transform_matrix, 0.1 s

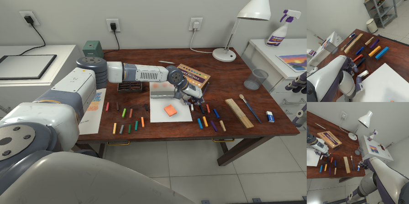R 449 -168 1080, 0 0 -100, 100 0 0, 96, tips 15 -12 123, 21 106 124, 4 106 125, -13 107 122, -28 104 102. L 597 58 763, 4 -10 -99, -40 91 -11, 6, tips 18 -32 106, 18 -62 108, 7 -43 74, -10 -40 66, -21 -39 60. Base. Camera 117 36 1326, 55 30 -78, 47 -88 0
right matrix: 0.000 1.000 -0.001 0.449 1.000 0.000 0.000 -0.168 0.000 -0.001 -1.000 1.080; gripper: 0.096; thumb: 0.015 -0.012 0.123; index: 0.021 0.106 0.124; middle: 0.004 0.106 0.125; ring: -0.013 0.107 0.122; little: -0.028 0.104 0.102
left matrix: -0.917 -0.396 0.041 0.597 -0.398 0.912 -0.098 0.058 0.002 -0.106 -0.994 0.763; gripper: 0.006; thumb: 0.018 -0.032 0.106; index: 0.018 -0.062 0.108; middle: 0.007 -0.043 0.074; ring: -0.010 -0.040 0.066; little: -0.021 -0.039 0.060
base: 0.000 0.000 0.000

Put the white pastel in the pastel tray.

left matrix: -0.917 -0.396 0.039 0.587 -0.398 0.912 -0.099 0.054 0.003 -0.106 -0.994 0.754; index: 0.017 -0.062 0.108
